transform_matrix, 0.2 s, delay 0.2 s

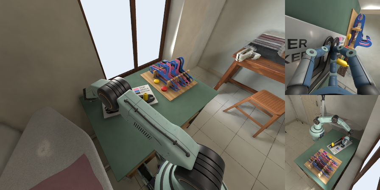R 591 -49 46, 1 -85 -52, -43 -47 77, 4, tips 0 -14 148, 8 4 147, -4 6 144. Base. Camera 40 163 668, 52 -40 -75, -61 -80 0
matrix: 0.903 -0.430 0.008 0.591 -0.217 -0.472 -0.855 -0.049 0.371 0.770 -0.519 0.046; gripper: 0.004; thumb: 0.000 -0.014 0.148; index: 0.008 0.004 0.147; middle: -0.004 0.006 0.144
base: 0.000 0.000 0.000

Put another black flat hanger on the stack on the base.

matrix: 0.902 -0.431 0.010 0.591 -0.217 -0.474 -0.853 -0.049 0.372 0.768 -0.522 0.046; gripper: 0.020; thumb: 0.000 -0.021 0.147; index: 0.015 0.009 0.146; middle: -0.015 0.009 0.146
